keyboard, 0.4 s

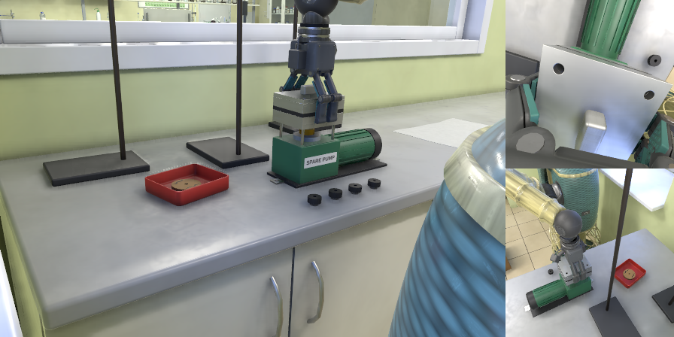R 119 182 892, -1 100 0, 56 1 -83, 96. Camera 320, 1 32 95, 100 -2 0

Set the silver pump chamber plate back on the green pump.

> d1 f20 s1 x10
